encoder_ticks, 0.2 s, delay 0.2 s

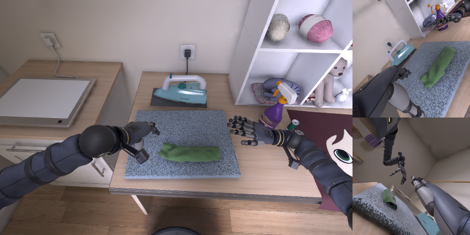R joints 22 43 -30 63 145 -85 -115, 480 -230 813, 15 82 -56, -4 57 82, 30, tips 55 104 74, 27 143 97, 4 154 102, -18 145 98, -40 122 85. L joints 32 46 -53 134 30 -74 44, 423 99 873, 5 -9 -99, -89 45 -9, 96, tips 15 11 123, 21 -104 124, 4 -104 125, -13 -105 122, -28 -102 104. Torso joints 671. Base. Head 0 50. Camera 126 1 1378, 64 0 -77, 0 -100 0
2296,2533,1704,2761,3696,1086,741,30,55,104,74,27,143,97,4,154,102,-18,145,98,-40,122,85,2417,2572,1450,3577,2390,1204,2548,96,15,11,123,21,-104,124,4,-104,125,-13,-105,122,-28,-102,104,671,0,0,2048,2048,2618

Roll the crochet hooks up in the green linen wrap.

2283,2519,1745,2765,3664,1076,760,30,56,104,74,27,144,97,4,154,101,-18,144,98,-40,123,85,2421,2569,1451,3577,2393,1199,2549,96,16,10,123,21,-105,124,4,-104,125,-13,-105,122,-28,-104,103,669,0,0,2048,2048,2616
